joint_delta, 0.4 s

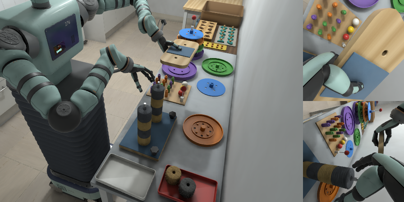R joints 64 34 -61 122 56 -87 32, 441 22 240, 59 -15 -79, 24 97 0, 73, tips 13 -4 105, 17 82 106, 3 82 106. L joints 58 81 -61 128 51 -64 -90, 524 260 295, 99 -16 0, 0 0 100, 15, tips 12 -26 104, 17 -53 106, 3 -53 105. Torso joints 315. Base. Camera 672 -655 787, -21 71 -67, 95 32 4

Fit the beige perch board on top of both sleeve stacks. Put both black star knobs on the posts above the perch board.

R424693552609601614411499t500501500i500500500m500500500 L512467497511505449532485t501487496i500511496m501506498 B500500500
